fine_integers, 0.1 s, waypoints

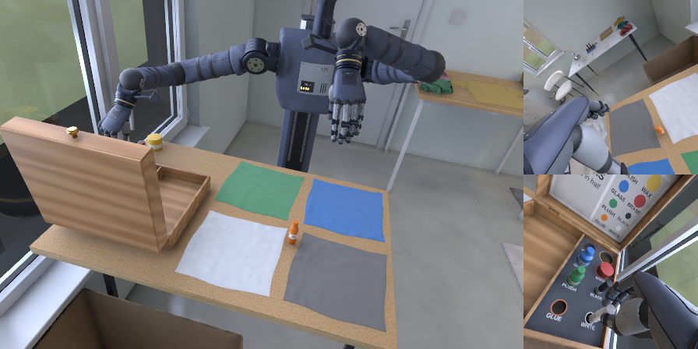R 447 -625 935, 0 0 -100, 92 -38 0, 9, tips 15 35 125, 24 58 125, 5 59 125, -10 42 56, -22 42 51. L 610 -8 1175, 0 0 -100, -100 0 0, 96, tips 15 12 123, 21 -106 124, 4 -106 125, -13 -107 122, -28 -104 102. Base. Camera 1401 -193 1569, -81 2 -58, -4 99 9
44713,-62460,93466,-26093,-17453,-6,867,1493,3490,12516,2365,5767,12523,546,5946,12524,-1042,4244,5608,-2185,4171,5097,61048,-826,117496,22210,-22217,-4,9600,1504,1197,12309,2109,-10565,12424,397,-10618,12530,-1254,-10691,12154,-2814,-10438,10222,0,0,0

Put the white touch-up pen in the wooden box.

44770,-62472,92798,-26058,-17581,-22,0,1524,5430,11888,2184,5036,12222,525,4705,11892,-1063,4267,5579,-2143,4169,5093,61061,-818,117489,22206,-22217,4,9600,1504,1197,12309,2109,-10564,12424,397,-10618,12530,-1254,-10691,12154,-2814,-10438,10222,0,-4,0
